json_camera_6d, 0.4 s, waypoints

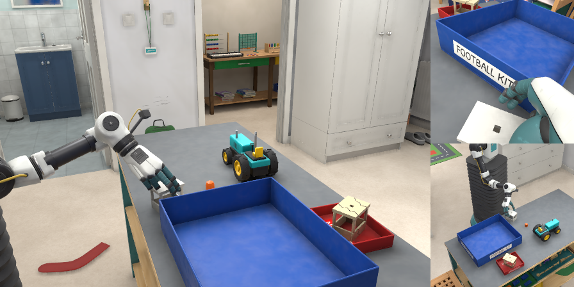R -143 116 1035, 35 73 59, 65 27 -71, 80, tips 15 -1 124, 24 94 125, 6 94 125, -10 40 66, -22 39 60. Base. Camera 561, -2 -93 -37
{"arm": {"position": [-0.143, 0.116, 1.035], "rotation": [0.673, -0.634, 0.382, 0.652, 0.265, -0.710], "gripper": 0.080, "thumb": [0.015, -0.001, 0.124], "index": [0.024, 0.094, 0.125], "middle": [0.006, 0.094, 0.125], "ring": [-0.010, 0.040, 0.066], "little": [-0.022, 0.039, 0.060]}, "base": [0.000, 0.000, 0.000]}

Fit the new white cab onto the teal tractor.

{"arm": {"position": [-0.142, 0.117, 1.036], "rotation": [0.673, -0.635, 0.380, 0.652, 0.265, -0.710], "gripper": 0.067, "thumb": [0.015, 0.008, 0.124], "index": [0.024, 0.084, 0.125], "middle": [0.006, 0.085, 0.125], "ring": [-0.010, 0.040, 0.066], "little": [-0.021, 0.039, 0.060]}, "base": [0.000, 0.000, 0.000]}
